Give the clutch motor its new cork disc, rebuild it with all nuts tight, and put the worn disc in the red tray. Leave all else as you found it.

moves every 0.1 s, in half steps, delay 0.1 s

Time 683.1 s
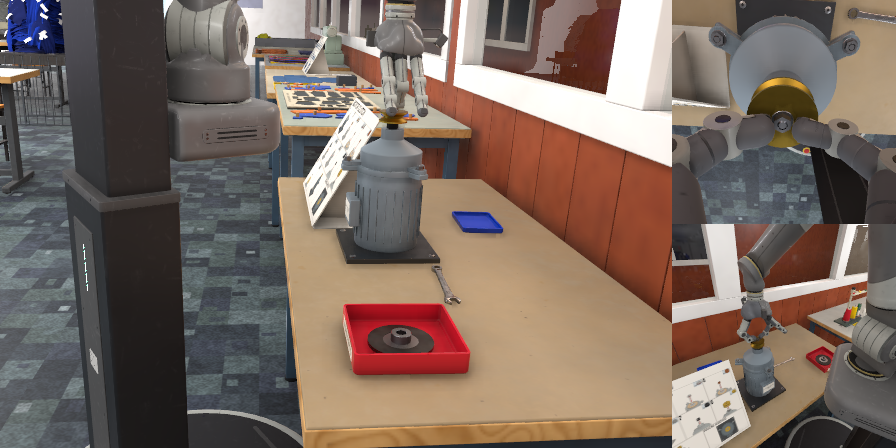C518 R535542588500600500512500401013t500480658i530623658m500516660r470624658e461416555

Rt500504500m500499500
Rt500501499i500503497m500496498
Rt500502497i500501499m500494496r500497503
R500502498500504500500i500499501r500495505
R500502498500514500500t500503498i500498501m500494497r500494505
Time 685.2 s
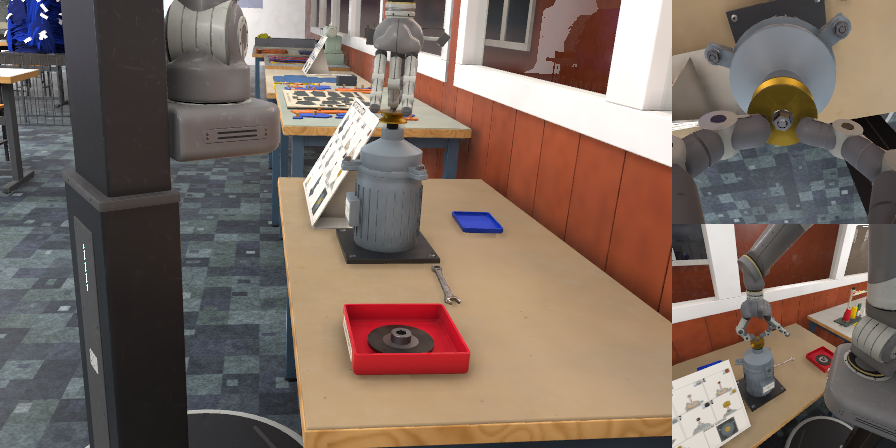C518 R535541588500600500487500401019t500477658i530622660m500520660r470624657e460416556

R500486500i500505496
hold
R500498500i500503497
hold
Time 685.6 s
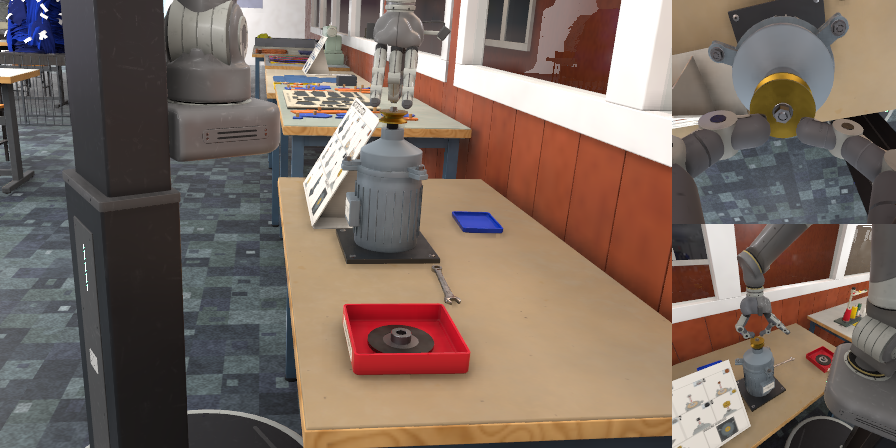C518 R535539588500600500487500401019t500477658i530625657m500520660r470624657e460415554

hold
R507492489500494500500t500498500m500503500
R514486477500486500500
R526494458500478500500
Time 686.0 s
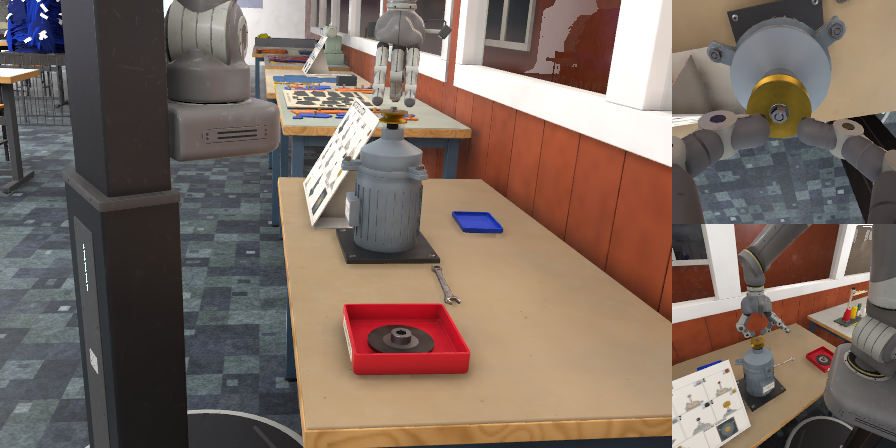C518 R536538587500600500490500400021t500477658i530625657m500521660r470624657e460415553

R535510443500470500500
R545526432500460500500
R549536424500452500500
R552542418500446500500
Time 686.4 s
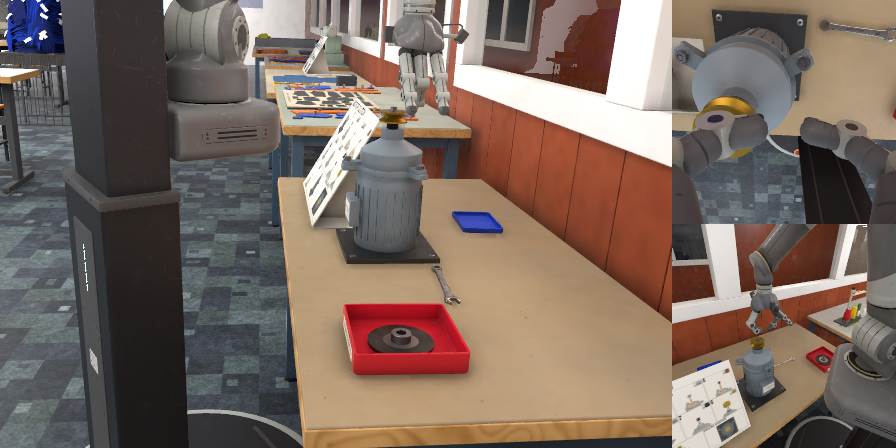C518 R543540576500600500512500401024t500475658i530625657m500523660r470624657e464415552

R552546420500444500500
R547554424500444500500
R543564432500442498500
R538574441500440498500
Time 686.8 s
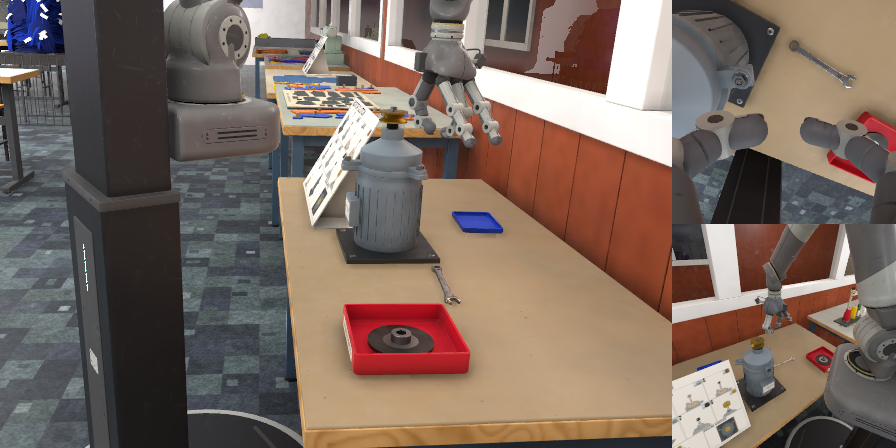C518 R555552556499600500557501418024t500475658i530625657m500523660r470624657e477420556

R531584451500442498500
R523594466500442498500
R514598479500442498500
R507600491500444498500
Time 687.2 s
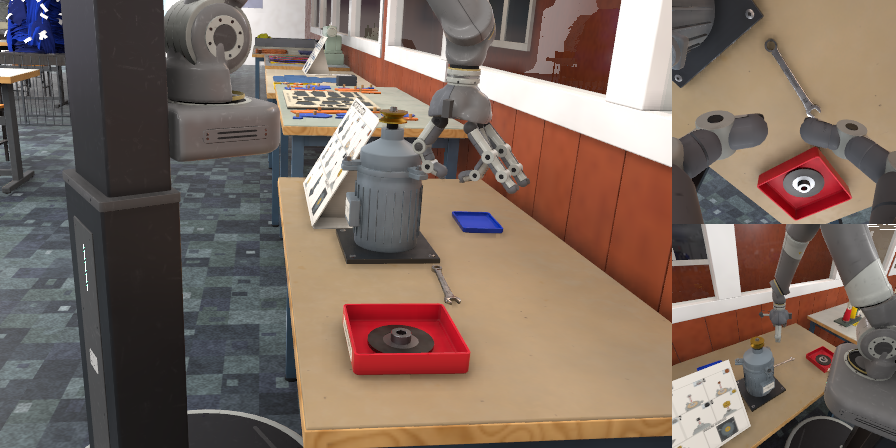C518 R561569547499600500584501446024t500475658i530625657m500523660r470624657e495427557

R502602496500446496500
R500602500500450496500
R498596502500454498500
R500580504500464498500
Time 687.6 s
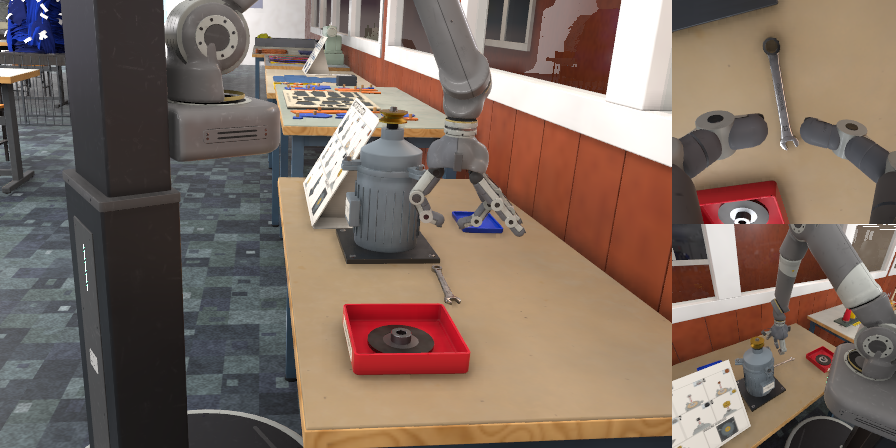C518 R562595545499600500599501489024t500475658i530625657m500523660r470624657e512438554

R500560504502474498500
R498532502
R500510500500496498500
R500500502
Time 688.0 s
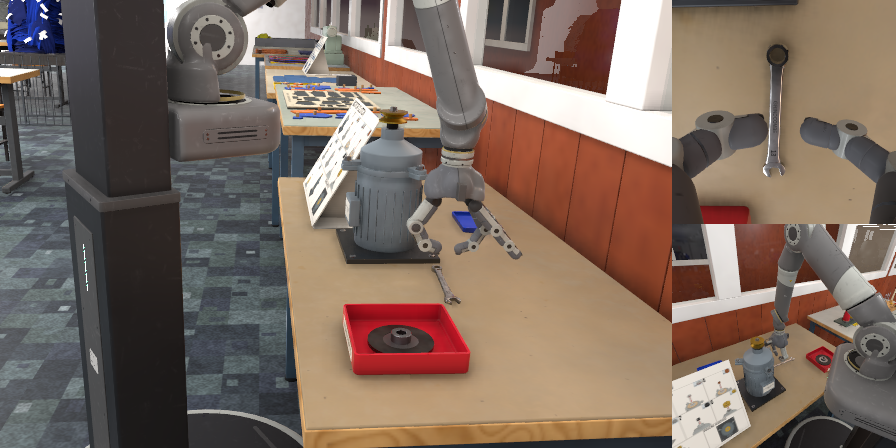C518 R562606546499600500600501505024t500475658i530625657m500523660r470624657e521447551

hold
R500502500
R498516498
R494534497
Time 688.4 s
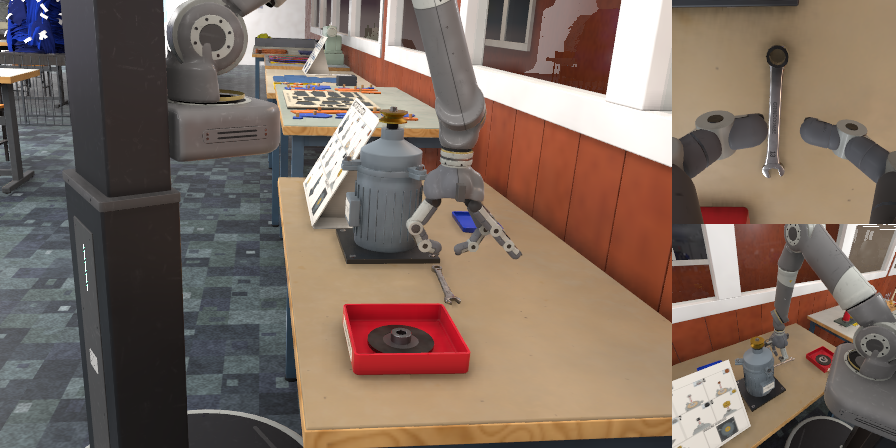C518 R562606546500600500600500506024t500475658i530625657m500523660r470624657e521447551

R492544495
R494544495500502500500
R496536498
R498524500
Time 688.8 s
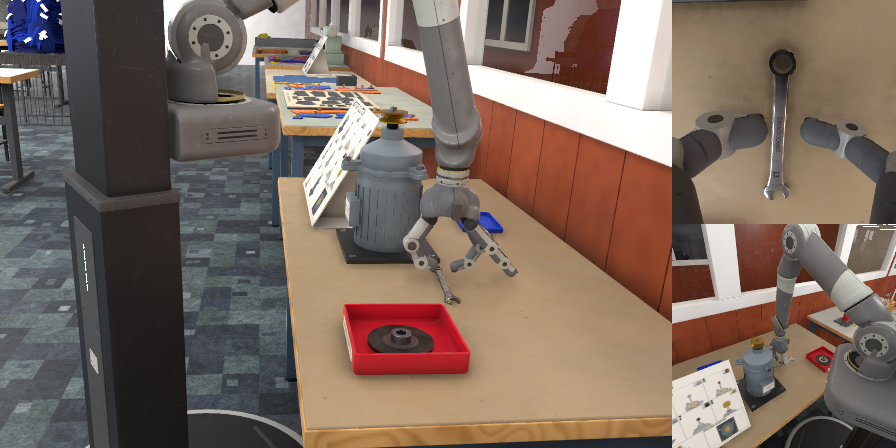C518 R560616545500600500600500505024t500475658i530625657m500523660r470624657e527453550

R498516500
R498514500
hold
R502502500
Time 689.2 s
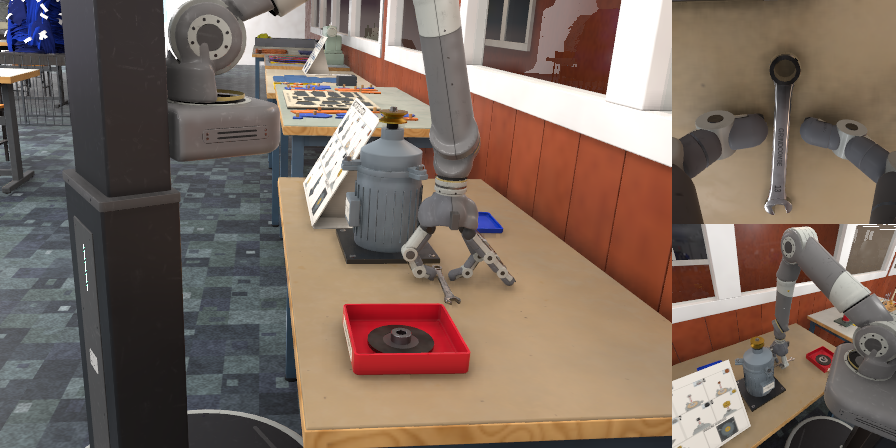C518 R560620545500600500600500505024t500475658i530625657m500522660r470624657e529456549

Rt500505500m500496500
R500500500t500506500m500495500
Rm500495500
Rt500504500m500495500
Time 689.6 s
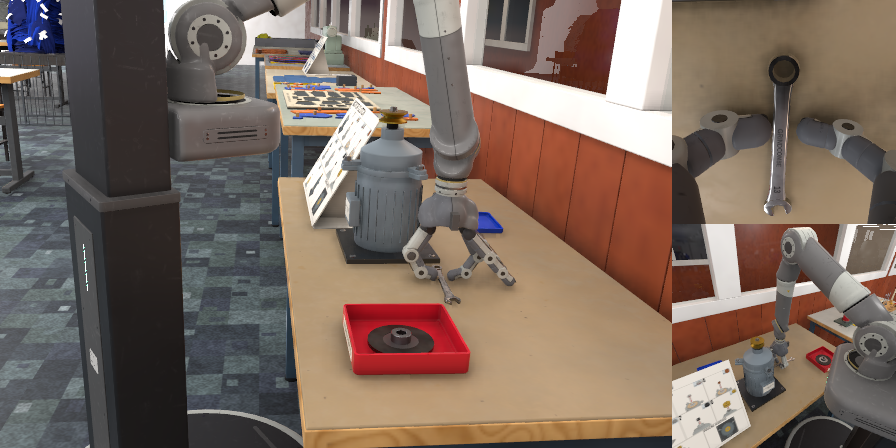C518 R560620545500600500600500505017t500479658i530625657m500519660r470624657e529457549

Rt500503500m500495500
Rt500503500m500495500
Rt500503500m500495500
Rt500504500m500495500
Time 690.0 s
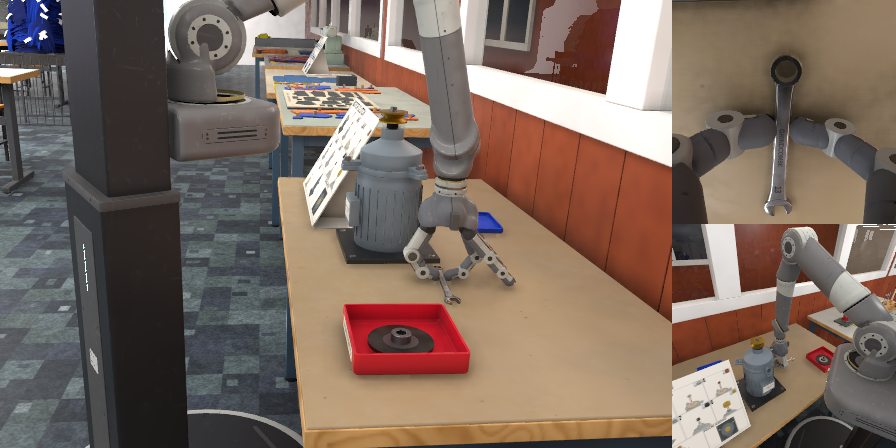C518 R560620545500600500600500505008t500482658i530625657m500514660r470624657e529456549

Rt500500499i500499501m500498499
Rt500502498i500495504m500496497r500498502
Ri500493506r500495504
Rt500504498i500493506m500495497r500494505
Ri500492506m500495498r500494505
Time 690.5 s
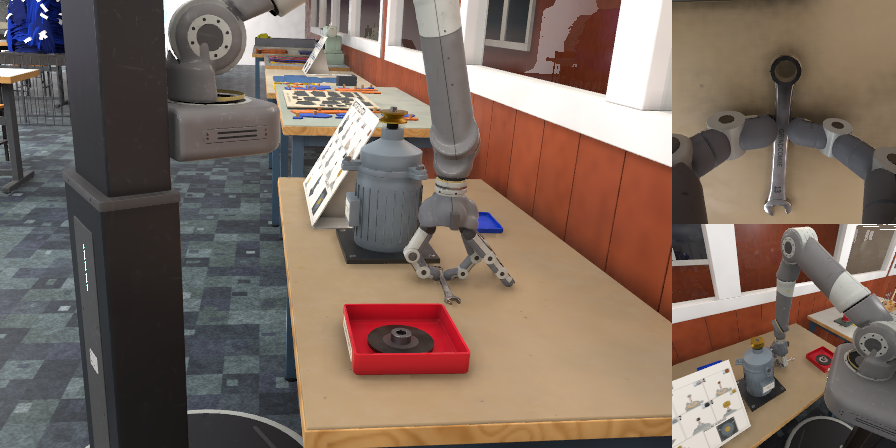C518 R560619545500600500600500505006t500483658i530620661m500512659r470621660e529456549

Rt500503499i500492506r500493505
Ri500492506
Ri500492505r500495504
R498496500i500493505r500493505
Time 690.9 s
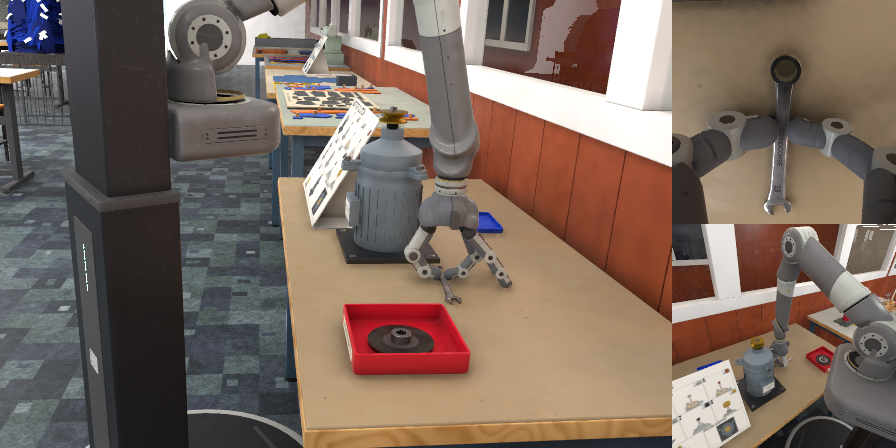C518 R561619545501600500600499505005t500484658i530616664m500512660r470616664e529456549

R496486500
R496474500i500495503r500497502
R500462500t500503498i500496502m500495497r500497502
R502440500t500504498i500495503m500494497r500496502
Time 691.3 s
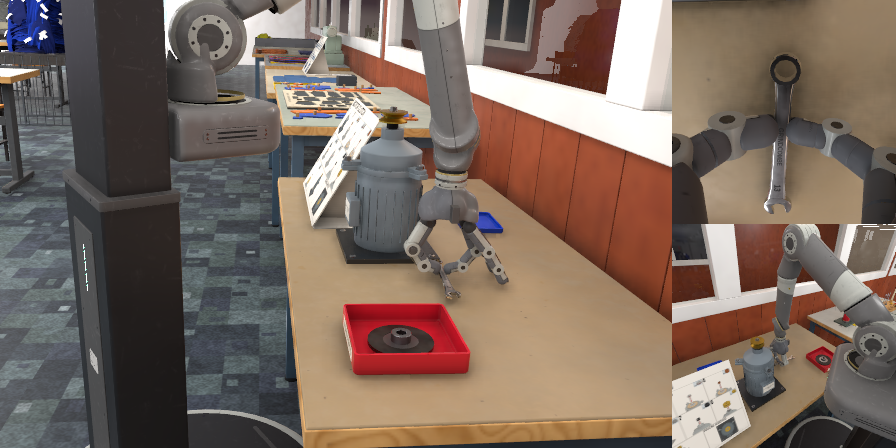C518 R560615545500600500600500505005t500483658i530609669m500512660r470611668e527454549

R502422502i500494504m500493497r500494503e450446519
R502408504t500505498i500493504r500494504
R507402511i500493504m500492496r500492504
R518404522i500494503r500492504
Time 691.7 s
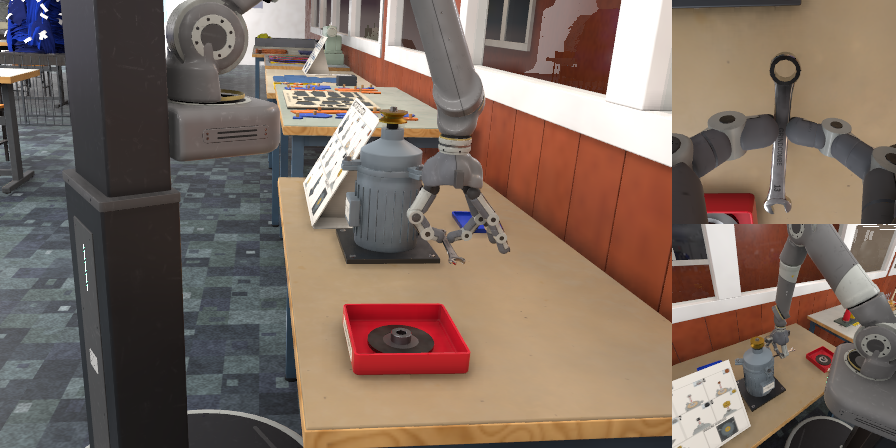C518 R561597546501600501600499505005t500484658i530602673m500512660r470605672e517442551

R525410534i500495502r500495503
R534418549i500496502r500495502
R537424558
R538432566
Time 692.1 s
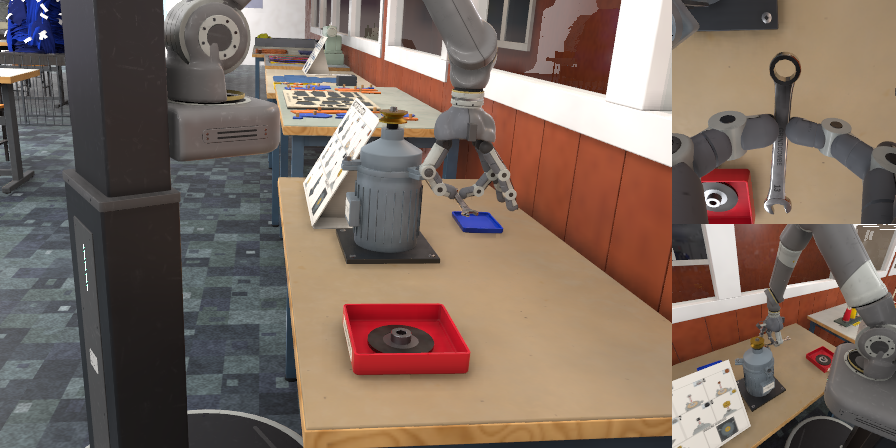C518 R566580553500600500600500505005t500484658i530596676m500512660r470598675e505433555

R535438574
R531444581
R522448584
R510450585
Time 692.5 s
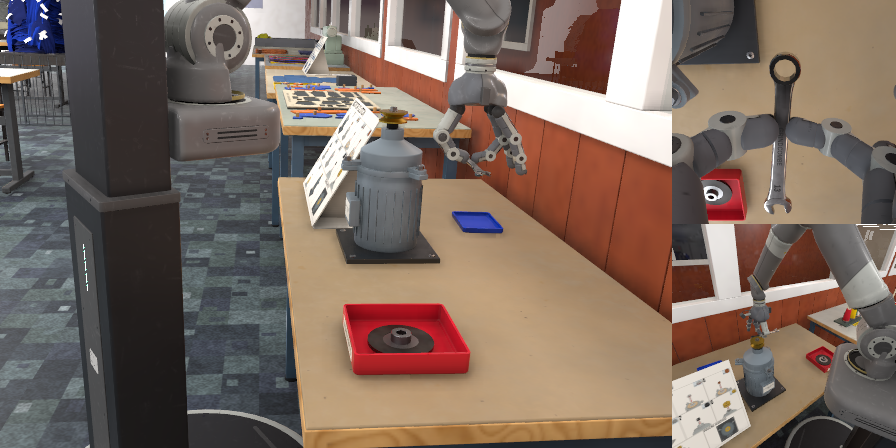C518 R574564571500600500600500505005t500484658i530595676m500512660r470595676e499431560

R498448586
R480446583
R466446579
R451448572
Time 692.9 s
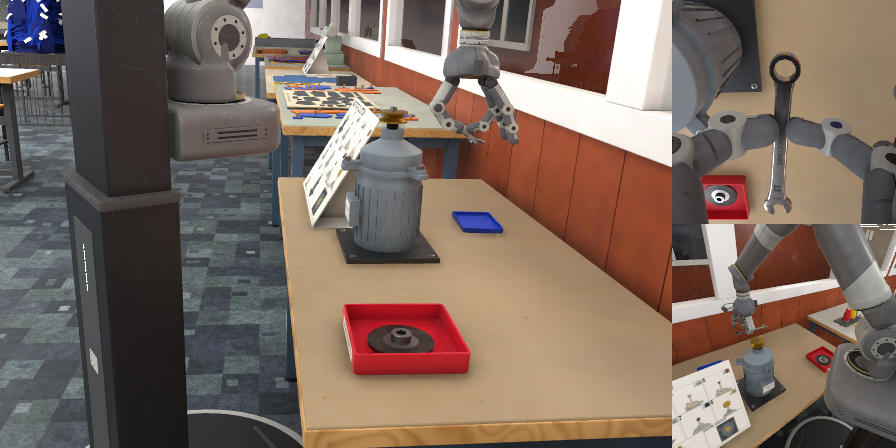C518 R572552590500600500600500505005t500484658i530595676m500512660r470595676e493430565

R440452565
R430454556
R425456549
R422458543
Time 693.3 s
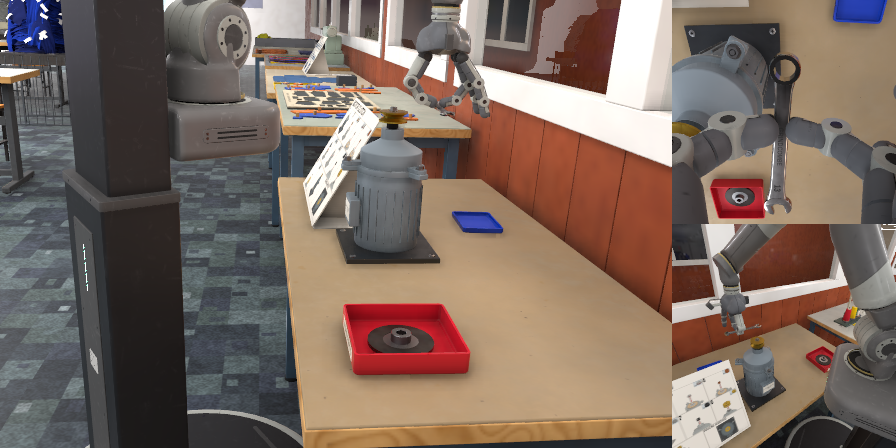C518 R558541604501600500600499505005t500484658i530595676m500512660r470595676e482425565

R422464537
R433472528
R448480519
R471488509
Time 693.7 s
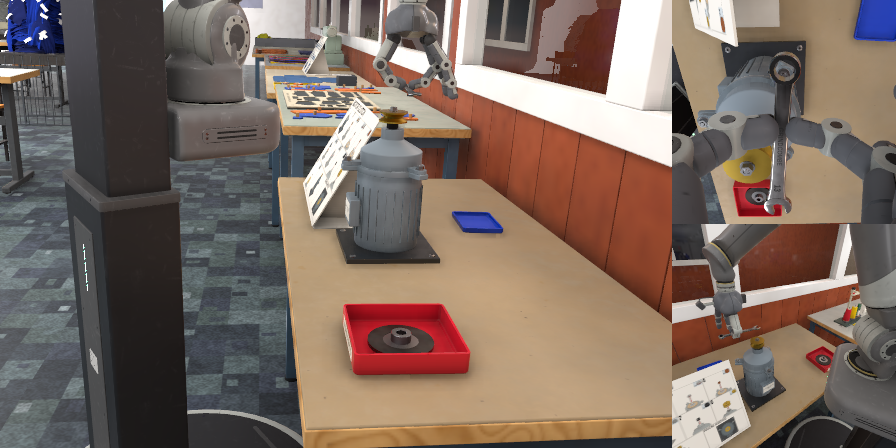C518 R542534611501600500600499505005t500484658i530595676m500512660r470595676e472419560

hold
hold
hold
R500502482
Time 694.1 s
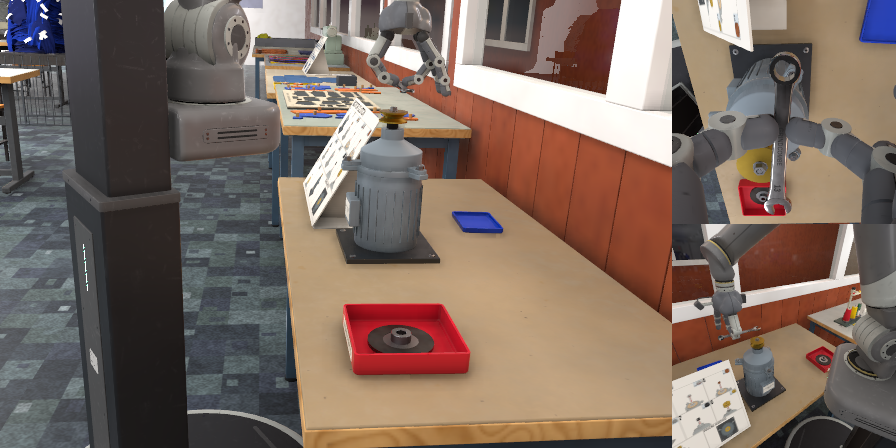C518 R540533612500600500600500505005t500484658i530595676m500512660r470595676e470418559

R502506460
R503508448500498500500
R501512448
R500522460
